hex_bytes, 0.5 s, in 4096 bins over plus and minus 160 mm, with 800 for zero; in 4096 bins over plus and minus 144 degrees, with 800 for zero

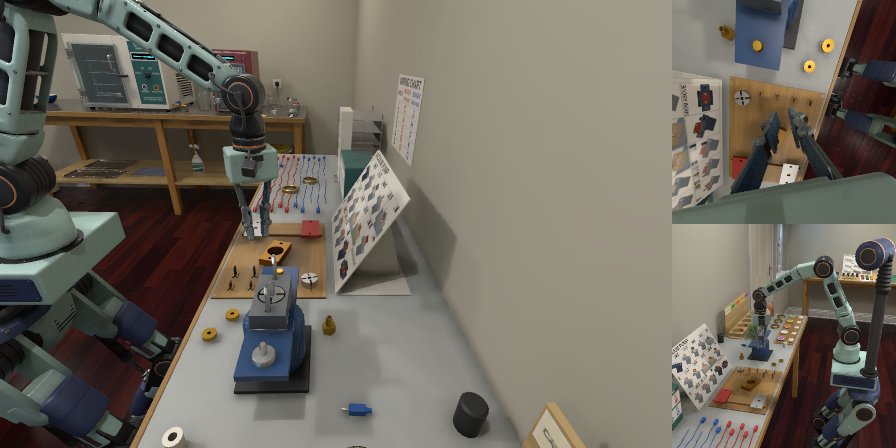R -165 340 608, 0 100 0, -88 0 -47, 19. Base. Camera 514, 2 47 88, 100 -3 0

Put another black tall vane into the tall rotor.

4F782DC22803801940DCB800800800
